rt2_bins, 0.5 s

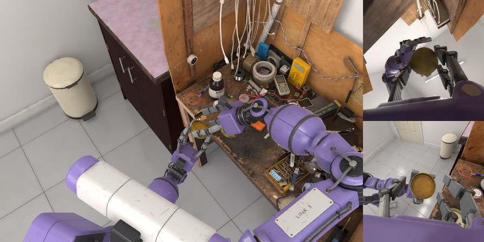R 640 -72 114, 9 77 -63, 89 -34 -29, 92. L 629 -55 73, 31 -34 89, 40 90 20, 65. Camera 14 -158 1107, 53 14 -83, 16 -98 -6

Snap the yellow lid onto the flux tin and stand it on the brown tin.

0 128 104 143 122 124 130 73 128 128 128 128 128 128 165
